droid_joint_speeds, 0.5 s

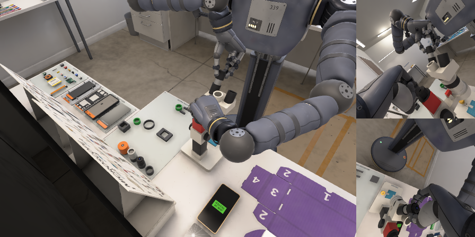R joints 96 31 -79 122 100 -77 -70, 408 -12 315, 58 14 -80, -76 45 -47, 23, tips 15 24 124, 24 62 126, 6 62 125, -10 43 56, -22 42 51. L joints 73 15 -62 48 134 -96 -92, 557 5 265, -27 -51 -82, 50 65 -57, 0, tips 21 -44 80, 18 -48 124, 6 -44 74, -10 -40 66, -22 -39 60. Torso joints 742. Base. Camera 942 232 754, -50 -42 -75, -59 80 -5

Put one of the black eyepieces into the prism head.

[0.01, 0.01, -0.05, -0.01, -0.01, 0.04, -0.03, 0.92, 0.000, 0.000, 0.000, 0.000, 0.000, 0.000, 0.000, 0.000, 0.000, 0.000, 0.000, 0.000, 0.000, 0.000, 0.000, 0.00, 0.00, 0.00, 0.00, 0.00, 0.00, 0.00, 1.00, 0.000, 0.000, 0.000, 0.000, 0.000, 0.000, 0.000, 0.000, 0.000, 0.000, 0.000, 0.000, 0.000, 0.000, 0.000, 0.001, 0.000, 0.000, 0.000]
